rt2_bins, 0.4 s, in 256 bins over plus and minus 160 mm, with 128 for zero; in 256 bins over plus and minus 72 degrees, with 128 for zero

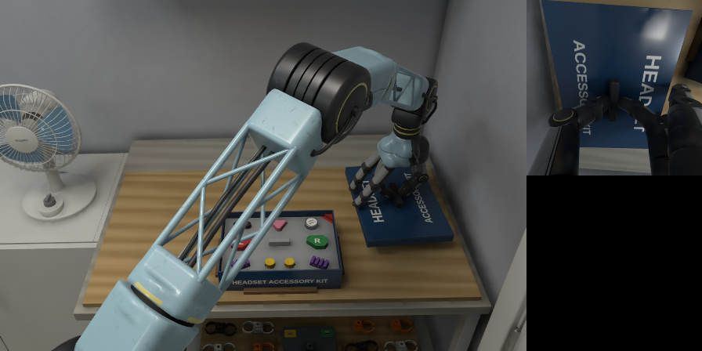R 591 -665 95, 0 0 -100, 16 99 0, 10, tips 0 -19 175, 30 103 173, 0 14 177, -30 100 174. Base. Camera -302 -151 943, 77 -15 -63, -22 -98 -3

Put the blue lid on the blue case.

0 116 178 160 128 128 95 255 128 128 128 128 128 128 128 128 128 128 124 129 128 128 128
